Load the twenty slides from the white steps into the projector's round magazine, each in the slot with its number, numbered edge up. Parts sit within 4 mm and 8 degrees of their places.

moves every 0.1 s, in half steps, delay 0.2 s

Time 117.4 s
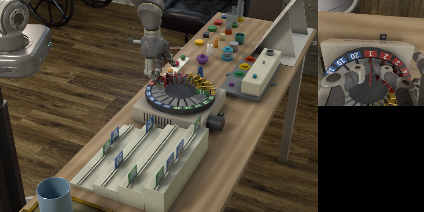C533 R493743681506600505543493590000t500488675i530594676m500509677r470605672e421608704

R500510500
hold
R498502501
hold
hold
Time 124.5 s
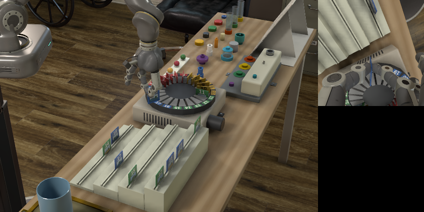C533 R488734638500600503444498583000t500489675i530599675m500510678r470598675e430598681

R504494555503534501500
R505496557503534501500
R505498557503534501500
R507502556503534501500
R506506554503534501500
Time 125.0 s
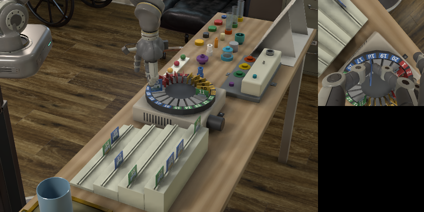C533 R489732655500600505478496597000t500489675i530595676m500510678r470594676e424598689

R504510553503532501500
R504516549503526501500
R504522540503520501500
R502522523
R500518504
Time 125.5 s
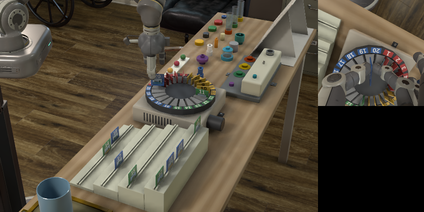C533 R491734670501600506509494599000t500489675i530595676m500510678r470594676e421601696

R499510498
hold
hold
hold
R500502500
